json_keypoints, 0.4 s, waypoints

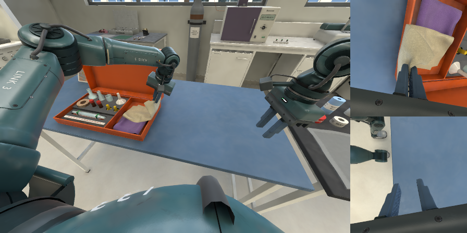R 405 -189 178, -3 14 -99, 97 23 0, 31. L 545 225 116, 1 36 -93, 2 93 36, 4. Base. Head 14 44. Camera 109 20 460, 70 17 -69, 24 -97 0
{"right": {"points": [408.3, -205.3, 296.9, 379.9, -194.5, 178.0, 429.6, -182.7, 178.2]}, "left": {"points": [544.4, 182.0, 228.2, 545.3, 236.4, 120.6, 544.9, 214.1, 112.0]}, "base": [0.0, 0.0, 0.000], "head": [0.245, 0.768]}

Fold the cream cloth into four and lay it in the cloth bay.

{"right": {"points": [408.7, -205.0, 296.3, 378.9, -194.1, 177.8, 428.5, -182.1, 177.5]}, "left": {"points": [545.8, 240.5, 239.4, 546.5, 274.4, 123.6, 546.1, 248.9, 119.0]}, "base": [0.4, 0.0, 0.000], "head": [0.244, 0.768]}
